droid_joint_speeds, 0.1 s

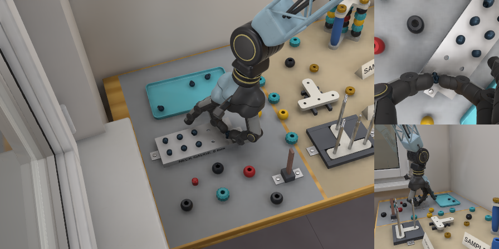R joints 1 43 30 111 -14 28 -6, 622 300 806, -3 24 -97, 77 62 12, 7, tips 0 -17 159, 30 94 177, 0 13 161, -30 105 172. Torso joints 447. Base. Camera -47 462 1715, 62 -6 -78, -19 -98 -8

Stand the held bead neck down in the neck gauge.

[0.00, 0.00, 0.00, 0.00, 0.00, 0.00, 0.00, 1.00, 0.000, -0.030, 0.020, 0.000, 0.000, 0.000, 0.000, 0.050, 0.039, 0.000, -0.010, 0.010, 0.000, 0.000, 0.000, 0.00]
